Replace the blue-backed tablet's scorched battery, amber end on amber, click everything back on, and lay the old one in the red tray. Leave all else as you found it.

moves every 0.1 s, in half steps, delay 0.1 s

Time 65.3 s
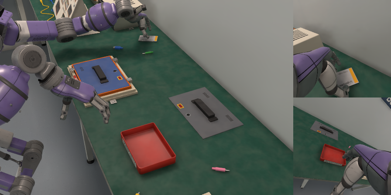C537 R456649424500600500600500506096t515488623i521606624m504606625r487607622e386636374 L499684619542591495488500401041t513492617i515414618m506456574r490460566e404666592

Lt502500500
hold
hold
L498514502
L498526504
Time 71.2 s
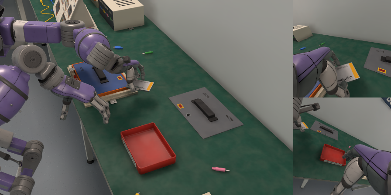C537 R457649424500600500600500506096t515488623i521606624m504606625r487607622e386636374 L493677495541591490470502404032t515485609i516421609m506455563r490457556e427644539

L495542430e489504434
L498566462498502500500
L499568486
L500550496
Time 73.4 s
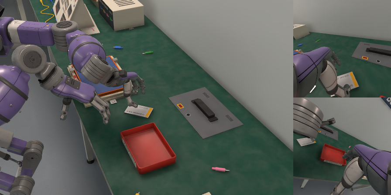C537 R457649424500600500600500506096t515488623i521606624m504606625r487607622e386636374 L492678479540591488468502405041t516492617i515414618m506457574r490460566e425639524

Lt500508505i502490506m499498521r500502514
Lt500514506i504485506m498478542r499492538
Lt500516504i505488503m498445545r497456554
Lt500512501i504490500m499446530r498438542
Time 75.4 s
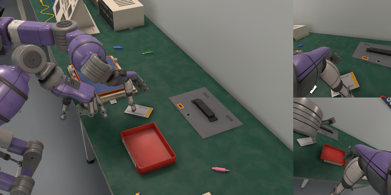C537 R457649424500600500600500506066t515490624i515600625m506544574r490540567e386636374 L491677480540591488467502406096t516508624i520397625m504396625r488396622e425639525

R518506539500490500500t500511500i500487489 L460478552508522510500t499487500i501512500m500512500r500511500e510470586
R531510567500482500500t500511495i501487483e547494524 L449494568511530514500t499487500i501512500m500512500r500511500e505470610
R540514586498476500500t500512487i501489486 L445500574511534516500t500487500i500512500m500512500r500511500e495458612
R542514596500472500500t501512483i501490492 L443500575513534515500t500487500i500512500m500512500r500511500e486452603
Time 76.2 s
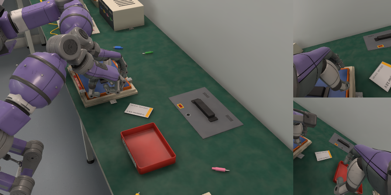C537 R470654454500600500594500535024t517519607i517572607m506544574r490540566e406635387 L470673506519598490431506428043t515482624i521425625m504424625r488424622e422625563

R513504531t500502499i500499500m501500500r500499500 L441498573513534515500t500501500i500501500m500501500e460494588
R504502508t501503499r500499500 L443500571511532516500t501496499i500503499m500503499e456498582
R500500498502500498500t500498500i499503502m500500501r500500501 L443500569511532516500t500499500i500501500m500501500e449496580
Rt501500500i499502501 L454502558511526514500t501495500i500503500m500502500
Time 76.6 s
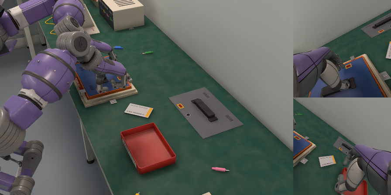C537 R473655461500600500591500541018t517523606i517569607m507544574r490540566e412636393 L457673522507600495415503448038t515480624i521428625m504427625r488427622e413623582

R500500498500500500500i500501500 L466512542508518510500t501490498i500505499m500503499
L481516525504512506500t500501500i500499500m499500500
L492508510t500503500m500499500
Rt499500500 Lt499506501
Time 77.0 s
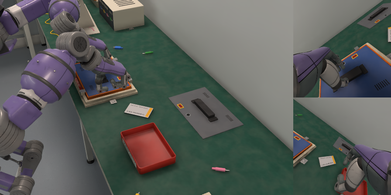C537 R473655461500600500591500541018t517524606i517570607m506544574r490540566e412635393 L450675530500600500409500459031t516475623i521430625m504429625r488427622e406624592

hold
hold
L504514500
L504528500
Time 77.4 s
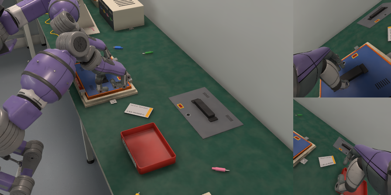C537 R473655461500600500591500541018t517524606i517570607m506544574r490540566e412635393 L450675530500600500409500459037t515479624i521427625m504428625r488427622e406624593

L504534498
L502528498
L500518498
L500508500
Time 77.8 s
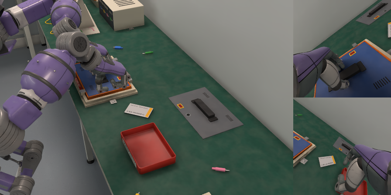C537 R473655461500600500591500541018t517524606i517570607m506544574r490540566e412635393 L451681530500600500409500459037t515479624i521427625m504428625r488427622e407628592

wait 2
Lt500497500i500502500m500502500r500503500
Lt500495500i500504500m500505500r500506500
Li500504500
Lt500496500i500504500m500505500r500506500
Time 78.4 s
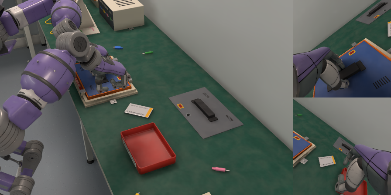C537 R473655461500600500591500541018t517524606i517570607m506544574r490540566e412635393 L451682530500600500409500459033t515477624i521429625m504429625r488429622e407628592

Lt500496500i500504500m500505500r500506500
Lt500501500i500504500r500506500
Li500504500m500505500r500506500
Li500504500m499500500r500501499
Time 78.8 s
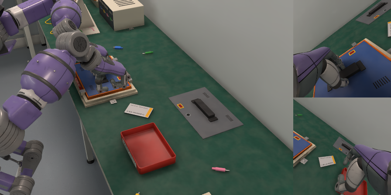C537 R473655461500600500591500541018t517524606i517570607m506544574r490540566e412635393 L451682530500600500409500459025t515474624i521434625m504435625r488436622e407628592

Li500504500m500499500
Li500505500
Lt501491498i500504498m500503499r500502499
Lt502474492i499513495m500509497r500503499
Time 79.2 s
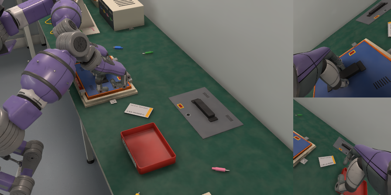C537 R473655461500600500591500541018t517524606i517570607m506544574r490540566e412635393 L451682530500600500409500459025t515476624i521437626m504435625r488436622e407628592

Lt504461483i499521490m500513495r500505498
Lt505459481i499524490m501513495r501506498
hold
Lt505460481i497524490m501513495
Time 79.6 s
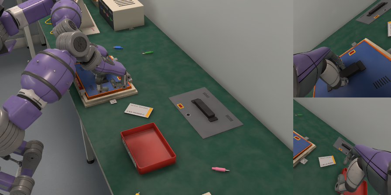C537 R473655461500600500591500541018t517524606i517570607m506544574r490540566e412635393 L451682530500600500409500459020t516472624i524438625m504437625r488437621e407628592

hold
hold
hold
L500492500
L500484500
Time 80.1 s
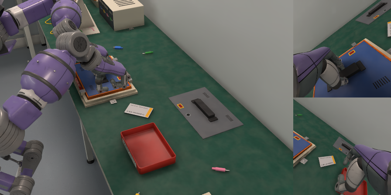C537 R473655461500600500591500541018t517524606i517570607m506544574r490540566e412635393 L451682530500600500409500459020t515472624i520438625m504437625r488437621e407628592

L500478500
L500470500
L500470500
L500472500
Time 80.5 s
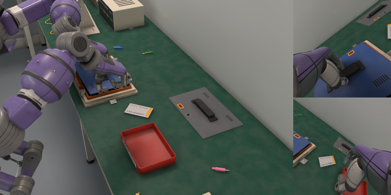C537 R473655461500600500591500541018t517524606i517570607m506544574r490540566e412635393 L451678530501600500409500459019t516472624i519437625m504438625r488438621e407627592

L500480500
L500490500
Lt502460481i500526489m501513494e498492500
hold
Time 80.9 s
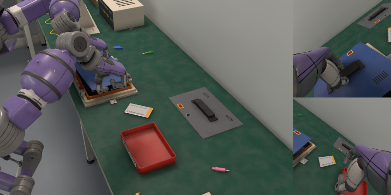C537 R473655461500600500591500541018t517524606i517570607m506544574r490540566e412635393 L451674530500600500409500459019t517472624i519437625m504438625r488439621e406625592

hold
R493504526 L503480516t502462482i494520491m500512494
R484510555 L508462536t501468488i493515494m500509496r500504499
R475516579 L515466569t501473490i494512495m500508496r499503499
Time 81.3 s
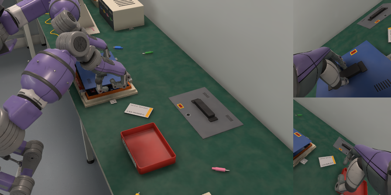C537 R472655462500600500591500541018t517524606i517570607m506544574r490540566e412635393 L451673530500600500409500459020t516474624i526440625m505438625r488437621e405624593

R472518591 L522482597t500477493i498512496m500507497
R472518597 L525490609t500480493i499511496m500506497e431514561
R472518597 L525490609t499482495i499510497
R470518599 L525488611500502500500t499483496m500505498r501501500
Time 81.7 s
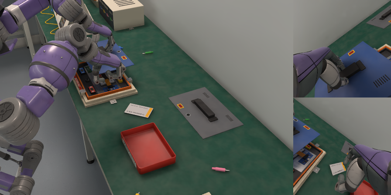C537 R467659480500600500591500541018t517524606i517570607m506544574r490540566e420635403 L455668549500600500409500459021t516473624i521438625m504438625r487438621e394625604

R472516597 L525490609t499484496
R472518597 L525490611t499484496i500509497
R472518595 L525490607t500485496i500508497
R472520597 L525490609e463510518
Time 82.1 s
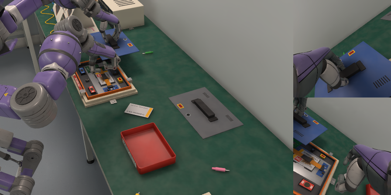C537 R461663501500600500591500541018t517524606i517570607m506544574r490540566e428635419 L460666572500600499408499460021t515474624i521438625m504438625r488437621e381630612

R472520597 L525490605e469504513
R472518599 L522490595t500486496e478504509
R470518597 L517492575502502500500e488502505
R470518597 L510496544
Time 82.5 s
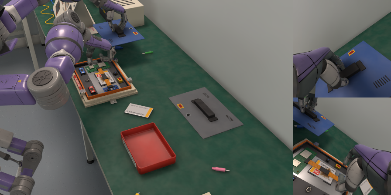C537 R455667522500600499591501541018t517524606i517570607m506544574r490540566e432634437 L465664594500600499408499460021t515474624i521438625m504438625r488437621e375632615

R472522591 Li499507498
R477538577
R482554557 L500498498
R491558530
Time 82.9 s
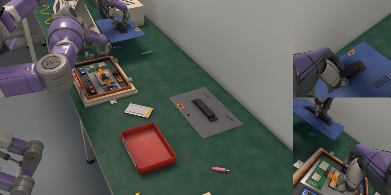C537 R449673541500600499591501541018t517524606i517570607m506544574r490540566e432635456 L466664600500600500408500461021t515474624i521437625m504438625r488437621e374632615

R496550510
R500530498
R500510498
hold
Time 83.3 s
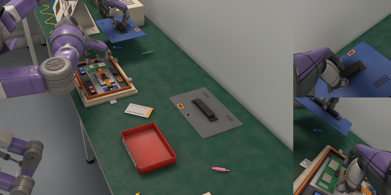C537 R447682545500600500591500541018t517524606i517570607m506544574r490540566e432640459 L466664600500600500408500461021t515474624i521437625m504438625r488437621e374632615

hold
R500514500
R500528500
R500532502
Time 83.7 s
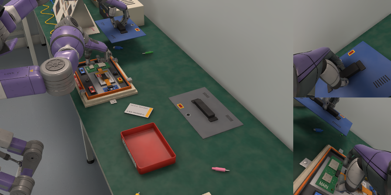C537 R447684545500600500591500541018t517524606i517570607m506544574r490540566e432641459 L466663600500600500408500461021t515474624i521437625m504438625r488437621e374632615

R500528502
R500518500
hold
R500500500
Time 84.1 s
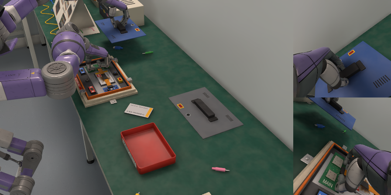C537 R447690545500600500591500541018t517524606i517570607m506544574r490540566e432644459 L466664600500600500408500461021t515474624i521437625m504438625r488437621e374632615

hold
Rt500502500i500498500
Rt501505500i501495500
hold
Ri501495500
Ri500495500
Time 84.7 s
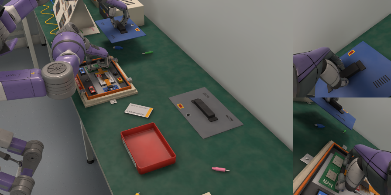C537 R447690545500600500591500541013t517527606i518567607m506544574r490540566e432644459 L466663600500600500408500461021t515474624i521437625m504438625r488437621e374632615

Rt500498500
Rt499496500i500495500
Ri501495500
Rt500498500i501495500
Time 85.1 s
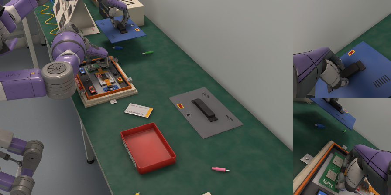C537 R447690545500600500591500541011t517527606i518562608m506544574r490540566e432644459 L466663600500600500408500461021t515474624i521437625m504438625r488437621e374632615

Rt500501500i500499500
Rt501510497i501492495m500500499r500500498
Rt502519493i503485490m500500497r500500497
Rt503523489i505479485r500500497
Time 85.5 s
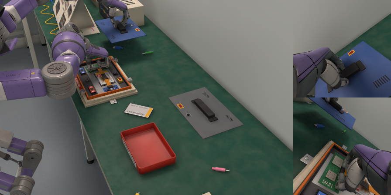C537 R448690545500600500591500541008t517528606i518560608m506544573r490540565e432644459 L466664600500600500408500461021t515474624i521437625m504438625r488437621e374632615

Rm500500497r500500497
Rt503524487i506476483m500500497r500500497
Rt503523487m500500497r500500497
Rm500500497r500500497
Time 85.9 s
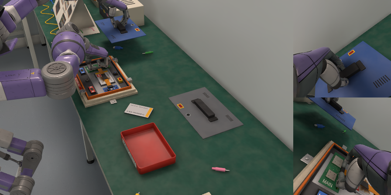C537 R447689545500600500591500541007t517530607i518560609m506544569r490540561e432644459 L466663600500600500408500461021t515474624i521437625m504438625r488437621e374632615

hold
Ri506475481m500500497r500501497 Li500506499r499501500
R500502500
R500498500
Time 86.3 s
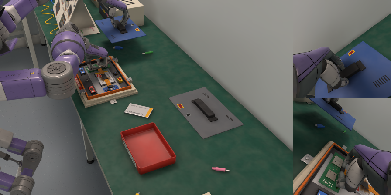C537 R447689545500600500591500541007t517531607i518561609m506544566r490541558e432644459 L466663600500600500408500461021t515474624i521437626m504437625r487437621e374632615

R500494500t503522486m500501498r500501499
R500488500
R500484500 L500498500t499486497i500507498r501502499
R500480500m500501499r500501499
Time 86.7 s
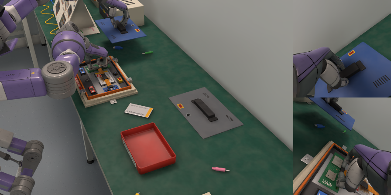C537 R447689545499600499591501541007t517531608i518560610m506545564r490542557e432644459 L466664600500600500408500461021t515473624i521437626m504437625r487437622e374632615

R500480500
R500490500
R500488500
R500480500t501523484
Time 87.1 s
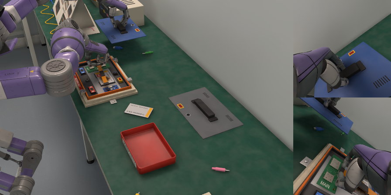C537 R447685545500600500591500541008t519530608i518560609m506546563r490543556e432642459 L466663600500600500408500461021t515474625i521437626m504437625r488437621e374632615

R500472500
R500480500
hold
hold
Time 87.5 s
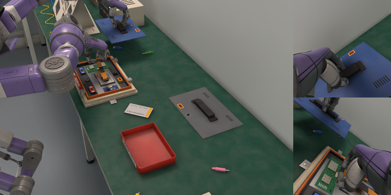C537 R447681545500600500591500541007t519530608i518560609m506546563r490543556e432639459 L466663600500600500408500461021t515474625i521437626m504437625r488437621e374632615

R503498478
R506494452500498500500
R511494423500496500500
R512498407500496500500
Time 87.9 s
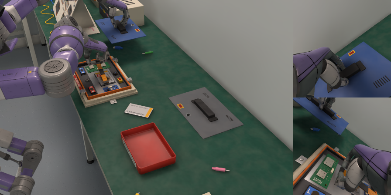C537 R448680539500600500591500542007t519530608i518560609m506546563r490543556e432639455 L466663600500600500408500461021t515474625i521437626m504437625r488437621e374632615

R512500397500496500500
R511500395500496500500
R511502393500496502500
R513502393498496502500
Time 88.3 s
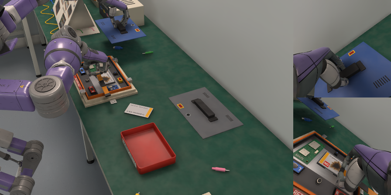C537 R451680517501600501589499545007t519530608i518560609m506546563r490543556e432640433 L466663600500600500408500461021t515474625i521437626m504437625r488437621e374632615

R513500395498496500500
R513500393498496500500
R513502393500496500500t500523483
R512510399500496502500
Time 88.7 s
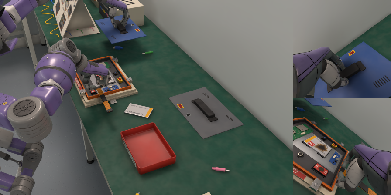C537 R454680495500600500588500547007t519530608i518560609m506546563r490543556e424642411 L466663600500600500408500461021t515474625i521437626m504437625r488437621e374632615

R509536428
R506564456
R501566482498498500500
R500548496
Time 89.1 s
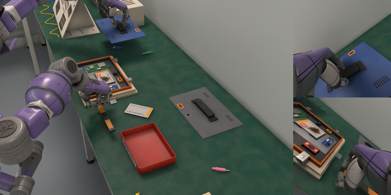C537 R456689481500600500587500549007t519531608i518560609m506546563r490543556e415646396 L466663600500600500408500461021t515474625i521437626m504437625r488437621e374632615

R500526500 Lt499486496r500501500
hold
hold
Rt499519489i504480487
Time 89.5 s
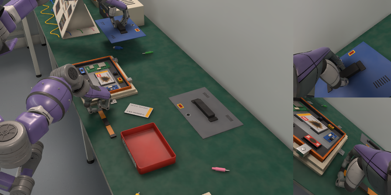C537 R456693481500600500587500549007t519531608i518560609m506546563r490543556e414649396 L466663600500600500408500461021t515473624i521437626m504437625r488437622e374632615

R500502500t499507497i501493497
Rt500499500i500501500
R500500500t500498500
R500496500t501497500i500502500
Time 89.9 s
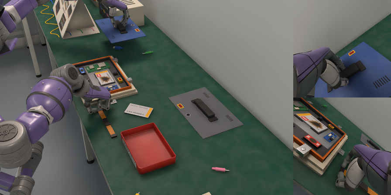C537 R456693481500600500587500549008t519530608i518561610m506546563r490543556e414649396 L466663600500600500408500461021t515473624i521437626m504437625r488437622e374632615

R500490502t500497500i499502500
R500472502t500495500i499507499m500499502r500499502
R500452502t498491499i499511498m500499505r500499505
R500430508502500500500t497487500i498514498m500500506r500499505
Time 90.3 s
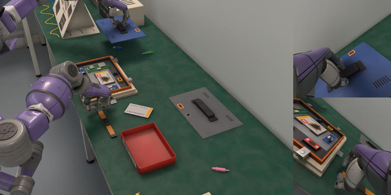C537 R456689481500600500587500549015t519526608i517566609m506545564r490542557e414648396 L466663600500600500408500461021t515473624i521437626m504437625r488437622e374632615

R501420522504502502500t496485508i498516506m500500506r500499505
R500440552512504505500t497489510i498513510m500500505r500499505e528470535
R500470582521504511500t499493508m500499504r500499505
R500492596527504513500t499497503i500503504m500499503
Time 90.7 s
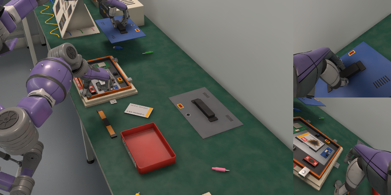C537 R456676489497600506588500548040t515510616i515584616m506545571r490541563e418642400 L466663600500600500408500461021t515473624i521437626m504437625r488437622e374632615

R500498598527506513500t500499501m500499502
R500500600526506511500
R500502602526506511500m500500501
R500504596524506511500
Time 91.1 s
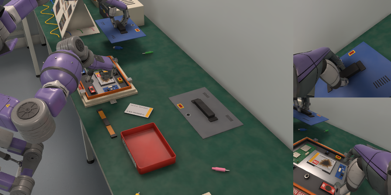C537 R455675511488596525590499544041t515508618i515586618m506543574r490541566e425645413 L466663600500600500408500461021t515473624i521437626m504437625r488437622e374632615

R500506588523506511500
R499522560516504507500
R499538528508502502500
R500530508504500500500
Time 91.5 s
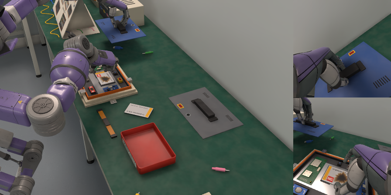C537 R455679527483591538591500541042t515508618i515586618m506544574r490541566e430650425 L466663600500600500408500461021t515473624i521437626m504437625r488437622e374632615

hold
hold
hold
R500514500
